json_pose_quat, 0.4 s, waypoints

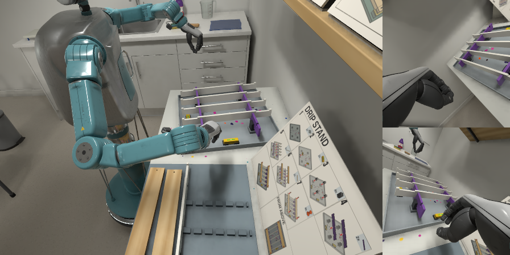R 402 -431 120, 6 33 -94, 80 54 24, 18, tips 15 30 124, 21 63 126, 4 63 125. L 483 158 212, 0 0 -100, -95 32 0, 0, tips 14 -42 123, 21 -50 125, 4 -49 124. Base. Camera 282 -989 675, 9 76 -65, 98 -19 -8
{"right": {"position": [0.402, -0.431, 0.120], "rotation": [0.051, -0.449, -0.877, -0.162], "gripper": 0.018, "thumb": [0.015, 0.030, 0.124], "index": [0.021, 0.063, 0.126], "middle": [0.004, 0.063, 0.125]}, "left": {"position": [0.483, 0.158, 0.212], "rotation": [0.001, 0.584, -0.812, 0.001], "gripper": 0.000, "thumb": [0.014, -0.042, 0.123], "index": [0.021, -0.050, 0.125], "middle": [0.004, -0.049, 0.124]}, "base": [0.000, 0.000, 0.000]}

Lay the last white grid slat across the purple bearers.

{"right": {"position": [0.337, -0.525, 0.120], "rotation": [0.013, -0.633, -0.766, -0.113], "gripper": 0.019, "middle": [0.004, 0.064, 0.125]}, "left": {"position": [0.483, 0.159, 0.212], "thumb": [0.016, -0.053, 0.119], "index": [0.020, -0.042, 0.122], "middle": [0.004, -0.046, 0.123]}}
